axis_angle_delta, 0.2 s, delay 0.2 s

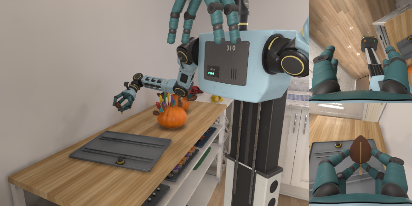R 252 -622 228, 74 30 -60, 47 -87 14, 43, tips 19 -29 130, 19 30 131, -19 9 130, -19 -9 130. L 448 238 595, 0 0 -100, 0 -100 0, 112, tips 19 66 131, 19 -66 131, -19 -66 131, -19 66 131. Base. Camera 762 583 587, -51 -83 -25, -85 53 -1

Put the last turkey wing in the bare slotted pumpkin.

right position: -13.2 1.3 -5.8; rotation: -0.75 -0.56 -0.37 33.0; gripper: 2.8; thumb: 0.0 1.9 -0.5; index: 0.1 -3.1 -1.1; middle: 0.1 -2.7 -1.6; ring: 0.1 2.6 -1.5
left position: 0.1 0.1 -0.1
base: 0.0 0.0 0.0
